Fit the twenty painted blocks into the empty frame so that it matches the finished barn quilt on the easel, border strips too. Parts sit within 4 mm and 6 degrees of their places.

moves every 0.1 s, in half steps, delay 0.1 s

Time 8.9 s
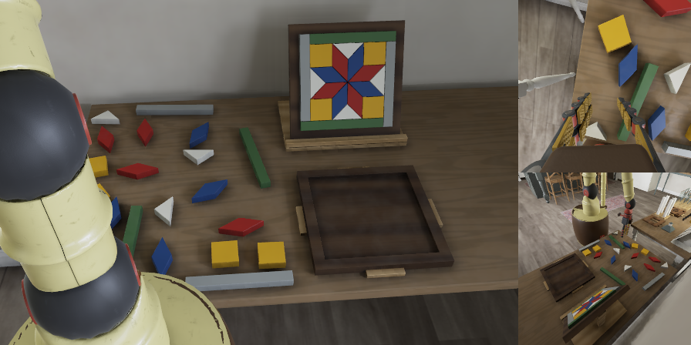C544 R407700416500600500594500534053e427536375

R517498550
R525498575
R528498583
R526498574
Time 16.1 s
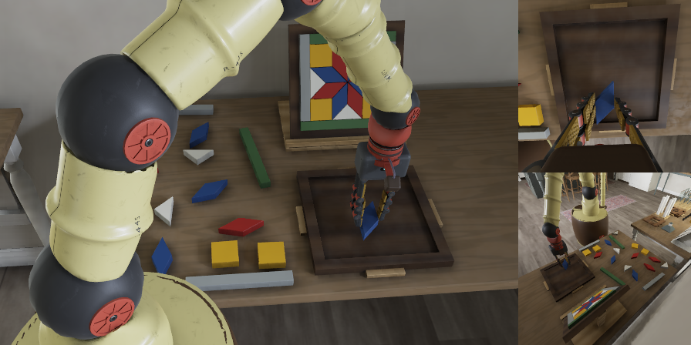C544 R556699425500600500600500507038e503550380

R496496498
hold
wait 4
R499508498
R500520500500498500500
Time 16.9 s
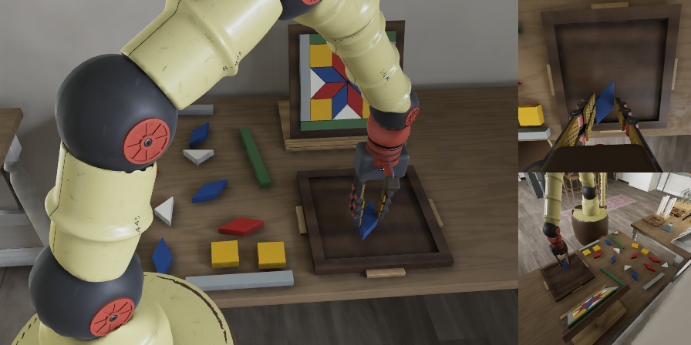C544 R556699425500600500600500507038e502550380

R500526500
R501524502
R500518500
R497510497
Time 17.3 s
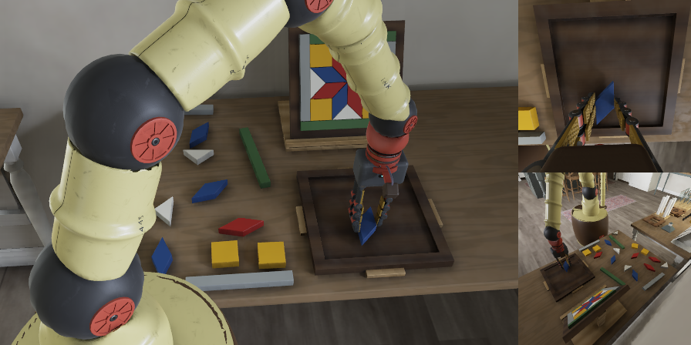C544 R556704426500600500600500508038e505554382

R497504497
R497500497500500500510
R499498498500500500506
hold
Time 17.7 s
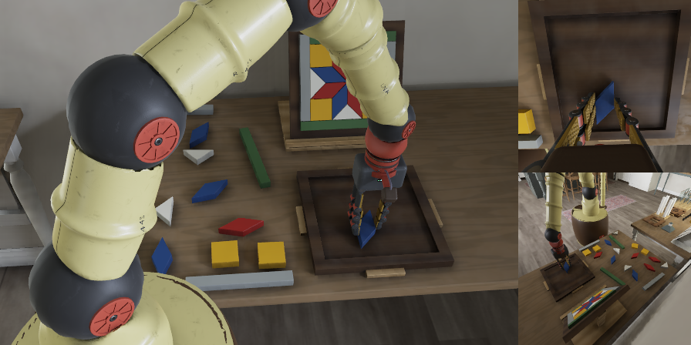C544 R556706426500600500600500508038e505555382

hold
hold
hold
hold
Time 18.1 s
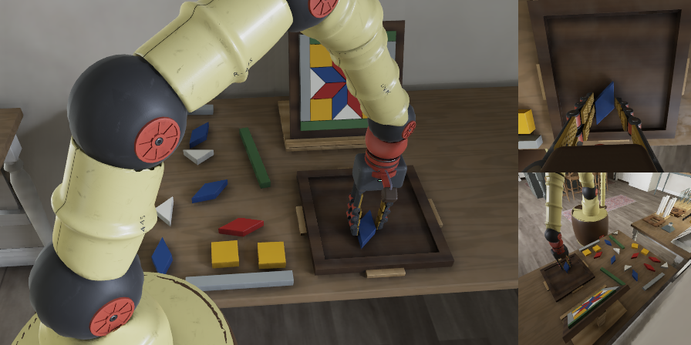C544 R556706426500600500600500508044e506555382

hold
R497486497
R494476499
R487466506
R473466514500502500509
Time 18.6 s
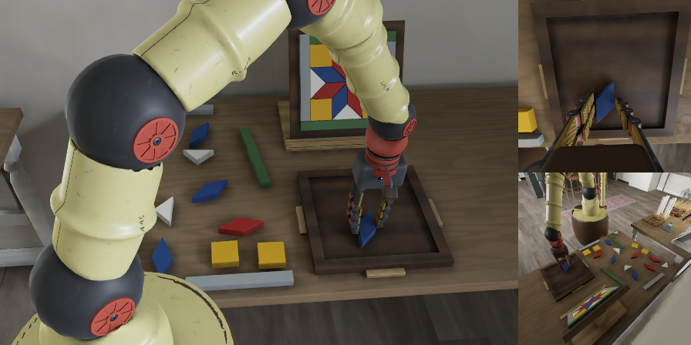C544 R556704426500600500600500508044e504554382

R451470529500504500500
R430478541500506500500
R416488549500506500500
R410492554500506500500
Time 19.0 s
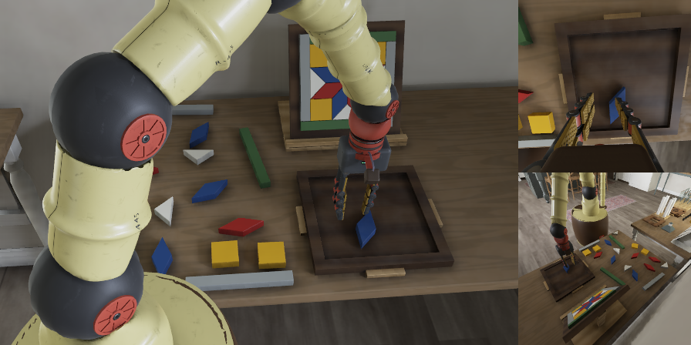C544 R546699432500600500600500505044e497549383

R407498554501506502500
R409496556501506502500
R407496554501506502500
R407498554501506502500
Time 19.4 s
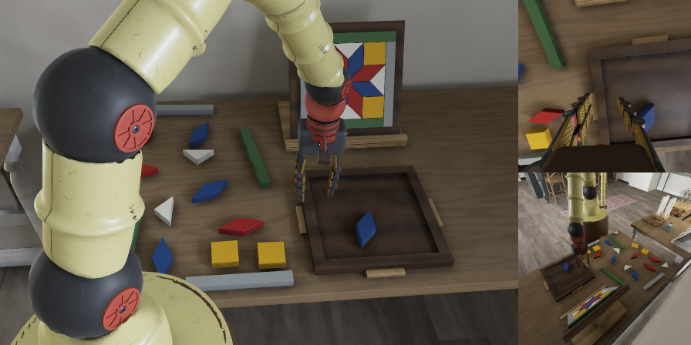C544 R527698444501600500600499500053e487548389

R407498554501506502500
R407498554500506503500
R407498554500506503500
R409498556501506502500
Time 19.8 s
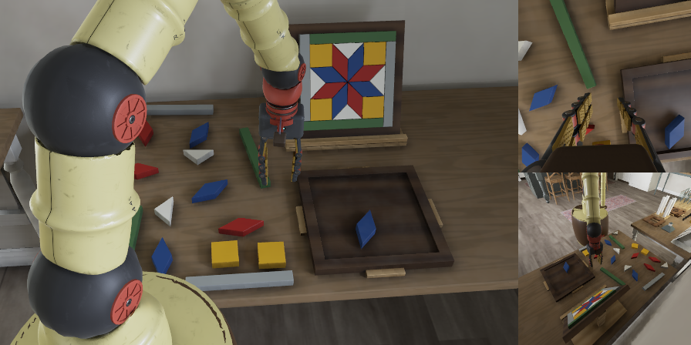C544 R507698456501600500600499496053e477548395

R407496557501506502500
R407496557501506502500
R409496556501506502500
R409496556501506502500
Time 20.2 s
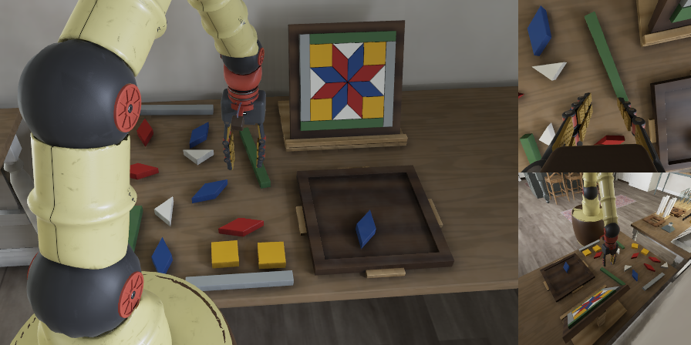C544 R490698467501600499600499492053e467550402

R409496556501506502500
R407498554501506502500
R409496556501506502500
R409496556501506502500
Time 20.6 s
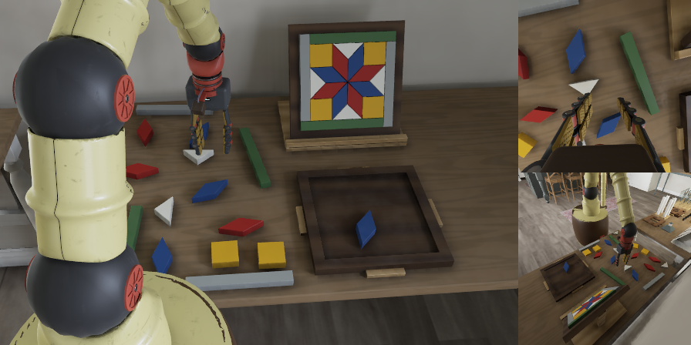C544 R467698481501600499599499486053e457553408

R409496556501504502500
R409498556501506502500
R409498556501506502500
R410502554501506502500
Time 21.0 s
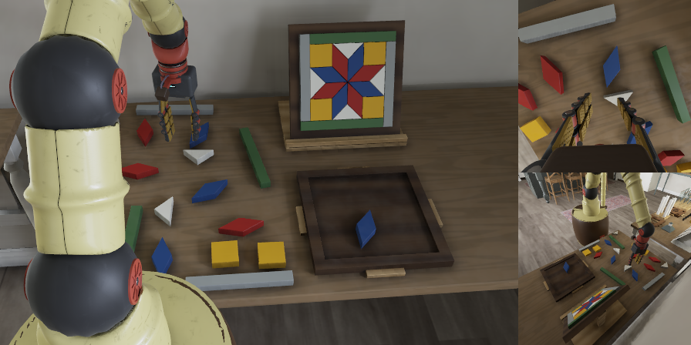C544 R448698494501600499598499482053e447558415

R415502553501506502500
R419504550501506502500
R435502540
R451502529501504502500
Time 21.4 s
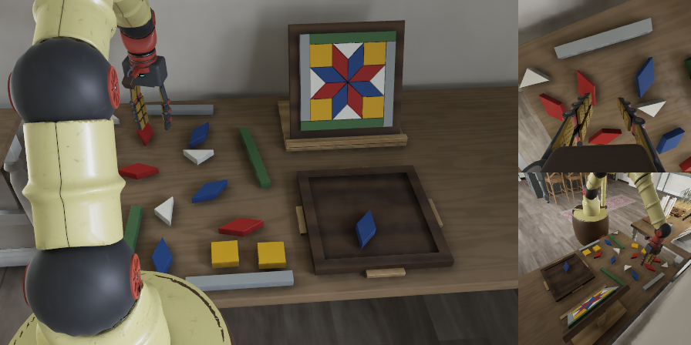C544 R431699504501600499598499478053e438566422

R473498517
R489498506
hold
R502496499
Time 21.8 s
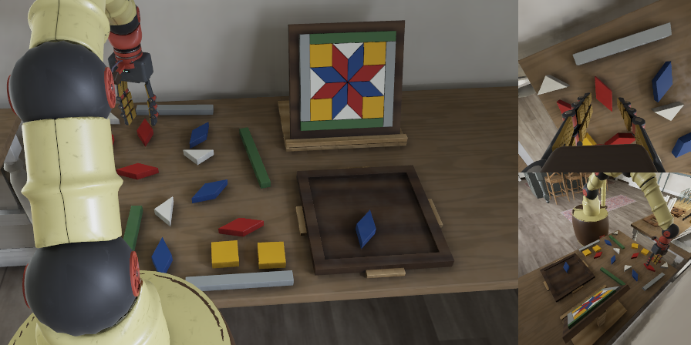C544 R421700510500600499597499476053e434570424

hold
hold
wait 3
R506496498
hold
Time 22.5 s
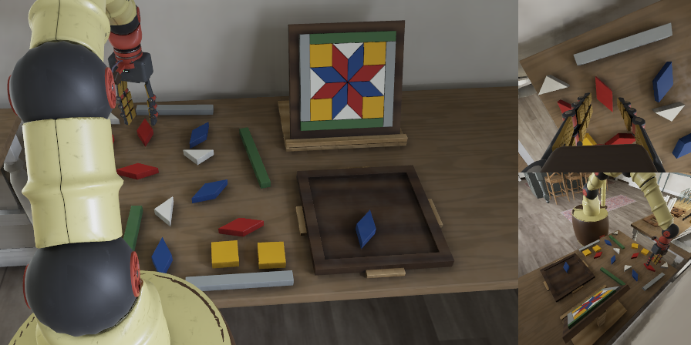C544 R421700510500600499597500476053e434570424

hold
hold
R502512499
R500528500
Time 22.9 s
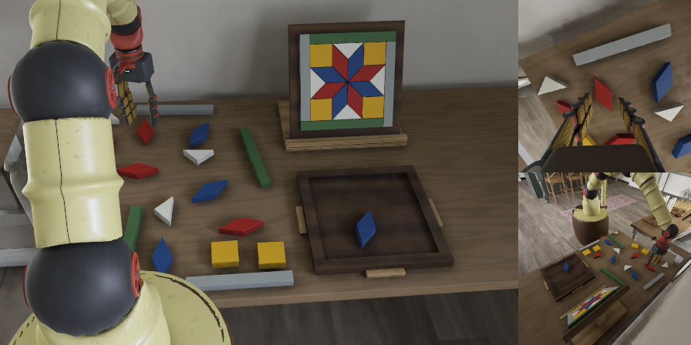C544 R421700510500600499597500476053e434570424

R500538500
R501534502
R502522499
R502510496
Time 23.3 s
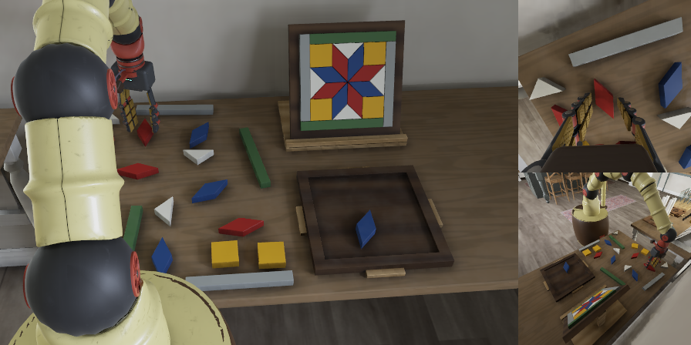C544 R421708511500600499597500476053e434575427

R500498497503500500500
hold
R502496499
R502498499500500500479
